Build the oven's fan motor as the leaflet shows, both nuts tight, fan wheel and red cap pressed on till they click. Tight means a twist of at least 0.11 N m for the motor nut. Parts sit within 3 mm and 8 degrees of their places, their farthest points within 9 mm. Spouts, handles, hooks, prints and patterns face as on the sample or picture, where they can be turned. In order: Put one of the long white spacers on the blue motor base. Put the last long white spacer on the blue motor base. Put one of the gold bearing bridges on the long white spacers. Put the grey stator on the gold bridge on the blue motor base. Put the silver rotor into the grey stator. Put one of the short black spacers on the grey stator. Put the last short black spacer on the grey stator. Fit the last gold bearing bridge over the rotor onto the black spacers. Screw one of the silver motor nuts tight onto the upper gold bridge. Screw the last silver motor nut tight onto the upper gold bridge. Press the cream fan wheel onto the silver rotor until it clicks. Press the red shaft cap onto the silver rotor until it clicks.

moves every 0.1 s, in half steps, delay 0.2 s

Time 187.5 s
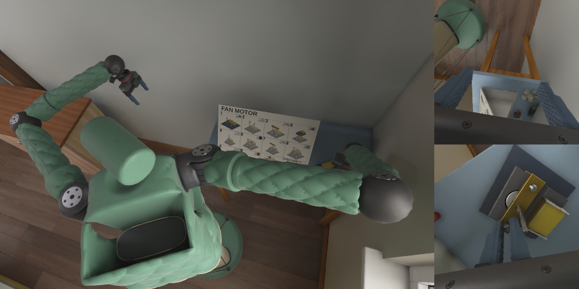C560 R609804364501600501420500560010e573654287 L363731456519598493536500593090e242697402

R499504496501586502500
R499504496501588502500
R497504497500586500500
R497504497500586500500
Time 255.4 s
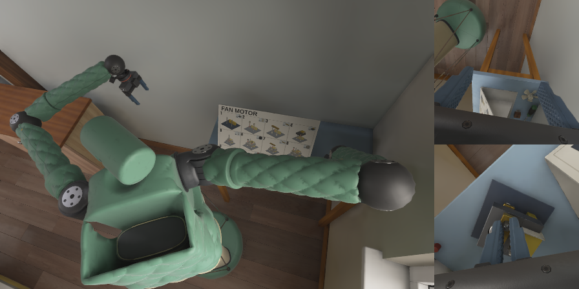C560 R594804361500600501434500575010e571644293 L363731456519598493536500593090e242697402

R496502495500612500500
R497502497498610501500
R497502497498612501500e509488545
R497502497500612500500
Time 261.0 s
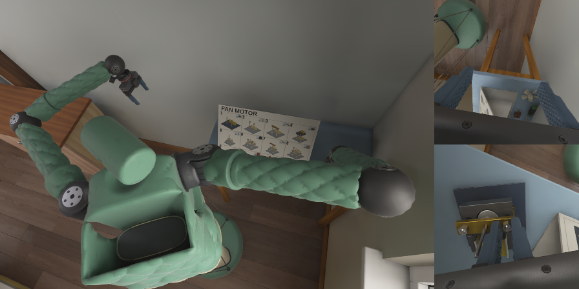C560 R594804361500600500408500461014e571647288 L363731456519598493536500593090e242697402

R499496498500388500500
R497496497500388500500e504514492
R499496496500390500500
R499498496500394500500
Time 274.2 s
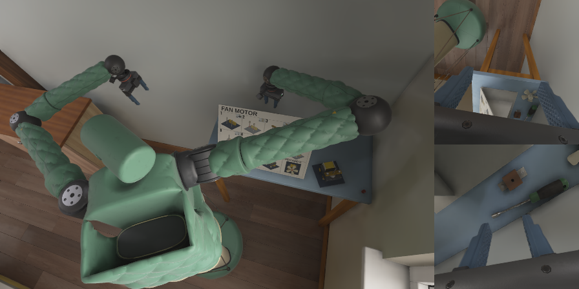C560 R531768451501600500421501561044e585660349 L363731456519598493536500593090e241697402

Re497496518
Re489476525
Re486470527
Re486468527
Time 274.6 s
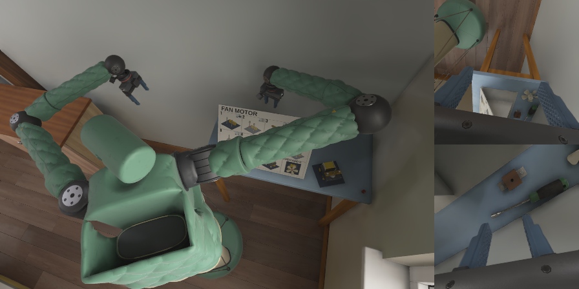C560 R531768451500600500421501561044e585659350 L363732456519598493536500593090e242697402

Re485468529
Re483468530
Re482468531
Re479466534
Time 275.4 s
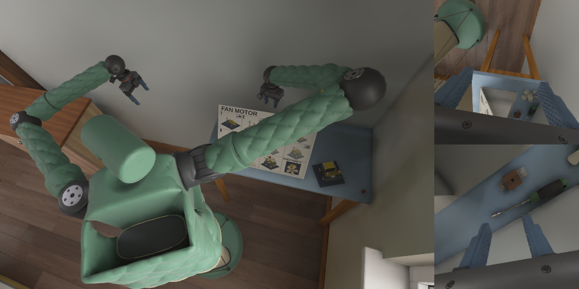C560 R531768451501600500421501561044e576640357 L363732456519598493536500593090e242697402

Re470464539
Re470466541
Re470468541
Re477480535
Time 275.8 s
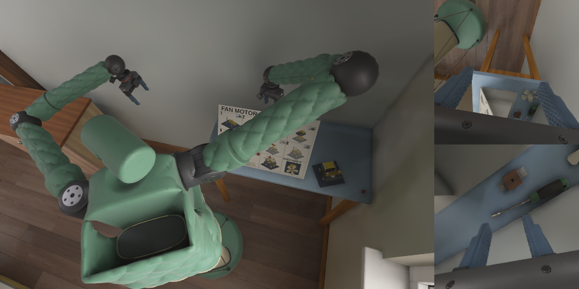C560 R531768451501600500421501561044e569629363 L363732456519598493536500593090e242697402

hold
hold
R487502500
R472508508
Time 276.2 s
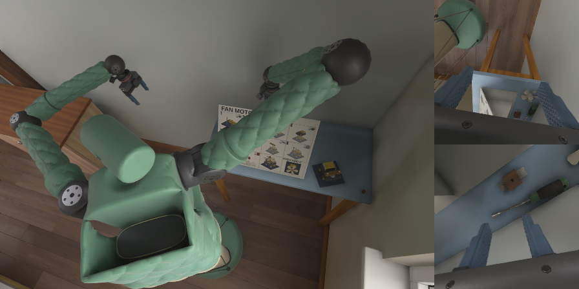C560 R531768451501600500421501561044e563623367 L363732456519598493536500593090e242697402

R449520517
R428528524e500538578
R412536529e496546592
R408538533503498500500e495552596
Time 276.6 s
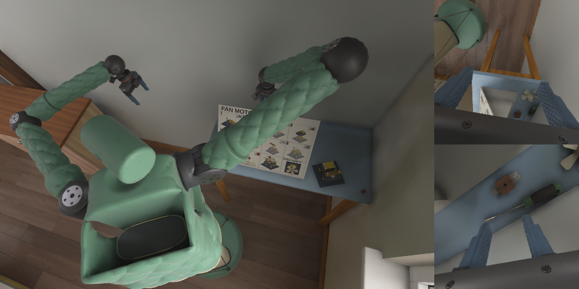C560 R524771454501600500421501561044e563625372 L363731456519598493536500593090e242697402

R409538532e492554596
R410536529501500502500e489560596
R411536528e492570590
R414536528
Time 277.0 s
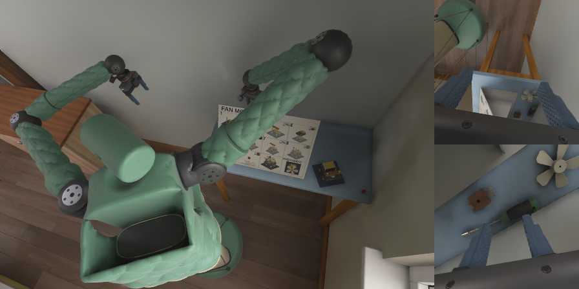C560 R505780462501600500420501560044e561633390 L363732456519598493536500593090e242697402

R418536527
R418538527
R424550525
R437564522e432536602
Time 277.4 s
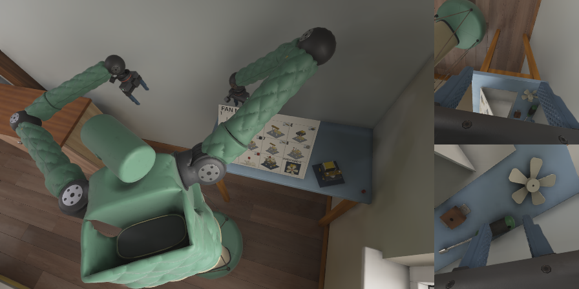C560 R487789468500600500420500560044e557643408 L363731456519598493536500593090e242697402

R455570515e441540589
R474564506e456540569
R490548501e468534548
R497528497
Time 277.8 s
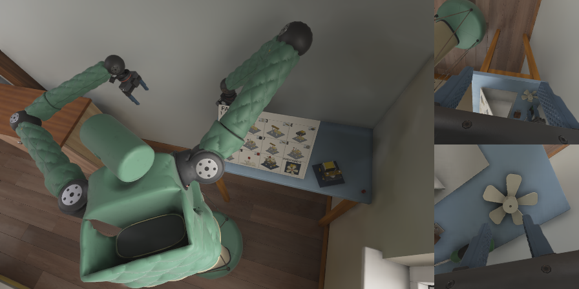C560 R475803473500600500420501560044e545649427 L363732456519598493536500593090e242697402

R499512496
R497502497
hold
hold
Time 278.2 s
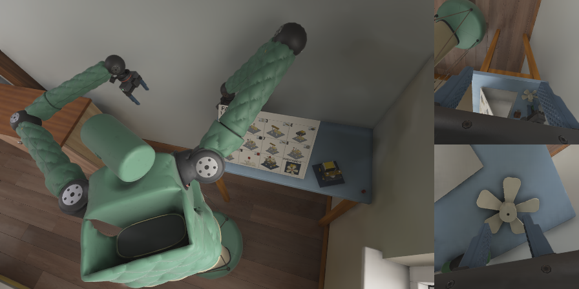C560 R475809473500600500420500560044e541653432 L363731456519598493536500593090e242696402

R499500498
R500510497
R500524497
R497538497
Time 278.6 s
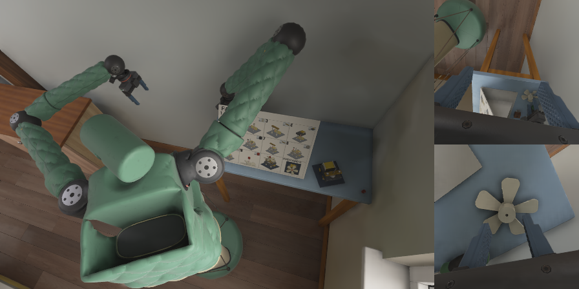C560 R474809473500600500420500560044e541653433 L363732456519598493536500593090e242697402

R496544498
R496536495
R497522497
hold
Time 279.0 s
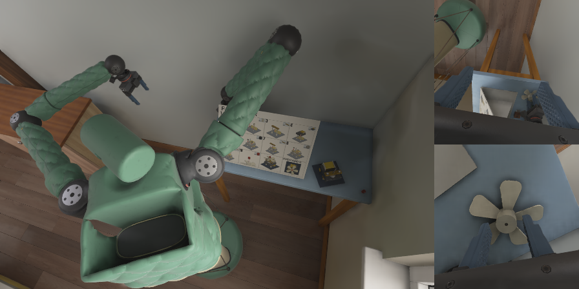C560 R474818473500600500420500560044e538658437 L363732456519598493536500593090e242697402

R499500496
hold
R499496496502500499473
hold
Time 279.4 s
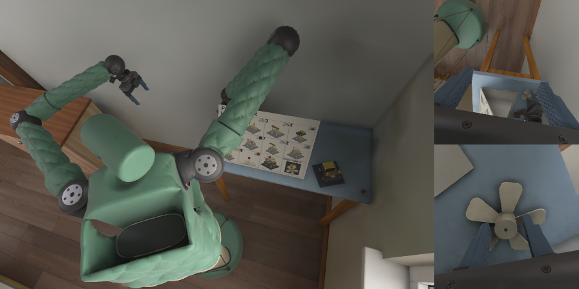C560 R474820473500600500420500560044e537660439 L363732456519598493536500593090e242697402

hold
hold
hold
hold
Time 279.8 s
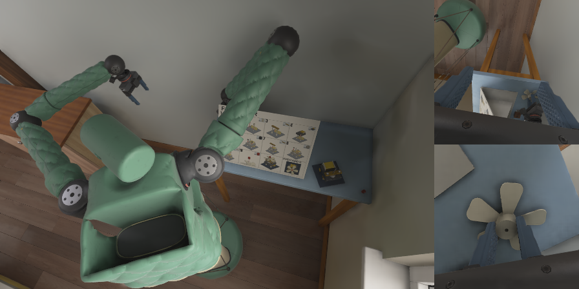C560 R474820473500600501420500560027e537660439 L363732456519598493536500593090e242697402

R500482497
R505466496500498500500
R525452489
R547444481500498500500
R573446472500498500500e559478434
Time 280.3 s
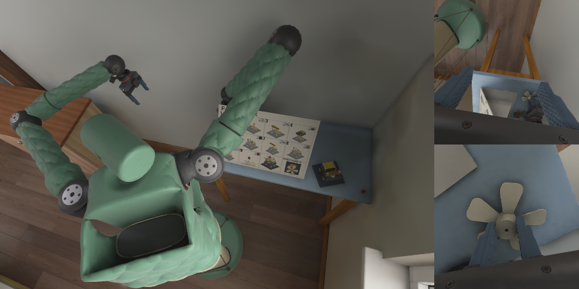C560 R475816473500600501420500560027e538658437 L363732456519598493536500593090e242697402

R590452471500496500500e563482426
R595456470e560486423
R594460468499498498500e535470436
R594458468500498497500e507446450
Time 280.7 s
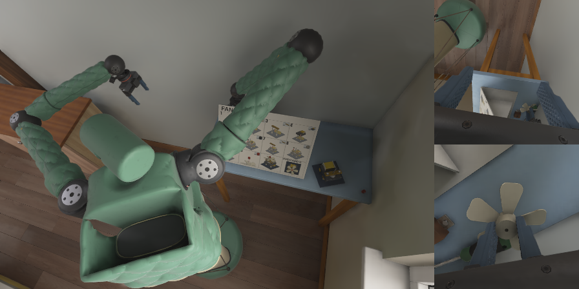C560 R491806468499600501419499558027e553653420 L363731456519598493536500593090e242696402

R595454470500496497500e508446444
R598452467e519458432
R600454463499496498500e523466428
R598456461e520470434
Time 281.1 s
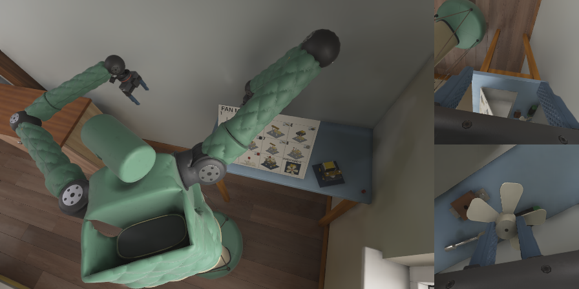C560 R511798462499600501417499556027e559642404 L363732456519598493536500593090e241697402

R600458460499496498500e515472435
R597458460
R594458460500498497500
R593456458500496497500
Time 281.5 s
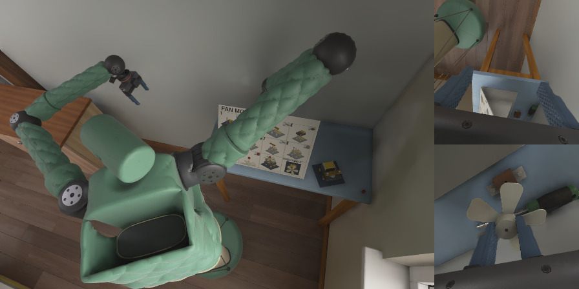C560 R532789454499600501416499554027e563633387 L363731456519598493536500593090e242697402

R593456455
R592458454500496500500e511486436
R593458453
R595458451499498498500
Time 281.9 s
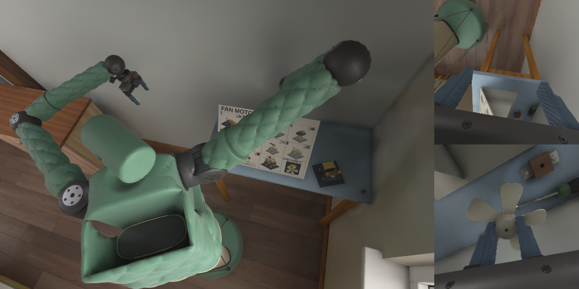C560 R551781446500600501415499553027e565626369 L363732456519598493536500593090e241697402

R592462451499498498500
R594464447499496498500
R590470439500496500500
R586478435e506504451
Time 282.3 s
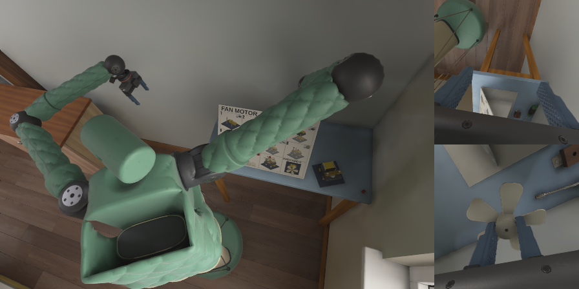C560 R572773436500600501414500551026e566623354 L363732456519598493536500593090e242697402

R583484430499498498500
R579490426499496498500
R576498423
R572506418500498500500
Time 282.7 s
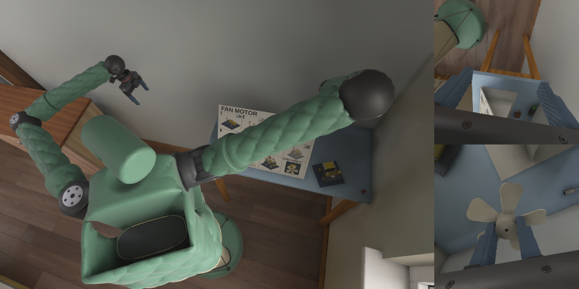C560 R590770423500600500413500549026e566622339 L363731456519598493536500593090e241697402

R569512411500496500500e509516461
R562516409
R555518407500496497500
R544518403
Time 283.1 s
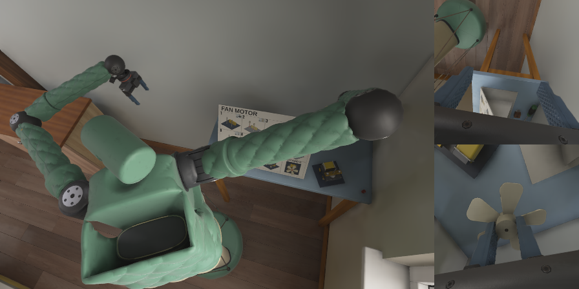C560 R605772405499600501411499546026e568625327 L363731456519598493536500593090e242697402

R534518395499498498500
R509516393500498500500
R483516396500496500500e487492463
R459510409
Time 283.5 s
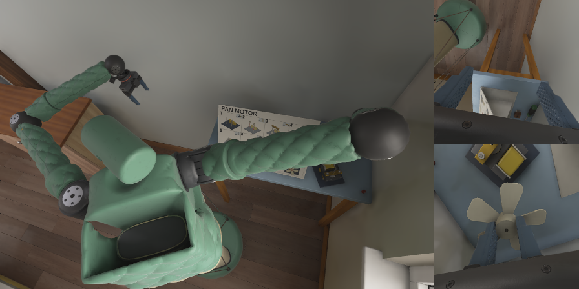C560 R614777385500600501411500545026e567627315 L363732456519598493536500593090e241697402

R444508421
R446508439498498501500
R458512457
R475516474500498500500
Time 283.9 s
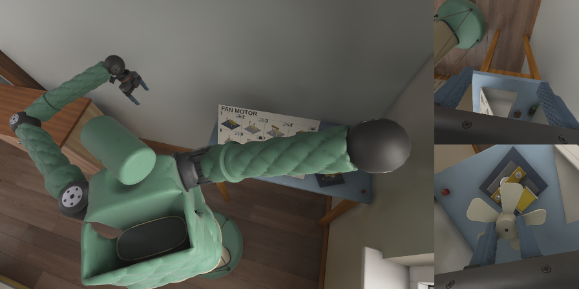C560 R605780367500600501410500543026e563622307 L363732456519598493536500593090e241697402

R491518486
R498512494
hold
hold
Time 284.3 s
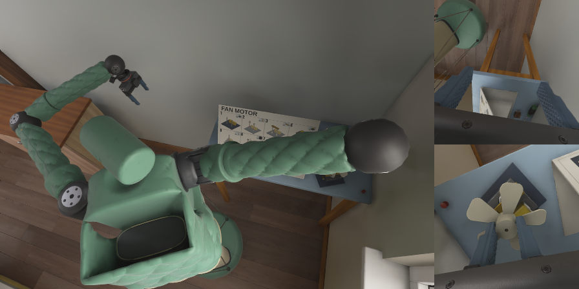C560 R601784362500600501409500542026e562622306 L363732456519598493536500593090e242697402

hold
hold
hold
hold
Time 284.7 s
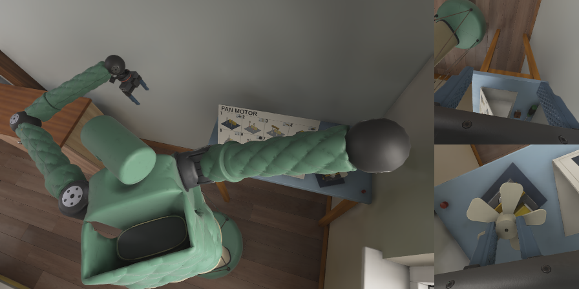C560 R601784362500600501409500542026e562622306 L363732456519598493536500593090e242697402

R500498500
hold
hold
hold
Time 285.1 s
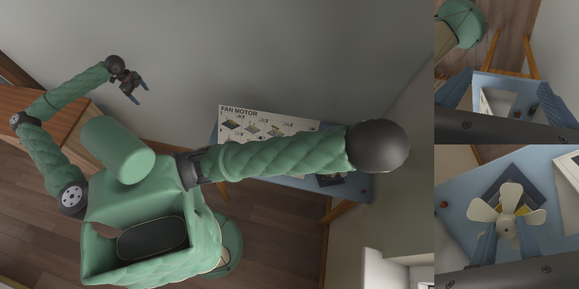C560 R601784363500600501409500542026e562622306 L363732456519598493536500593090e242697402

hold
R496500495
R496504495
R498506494
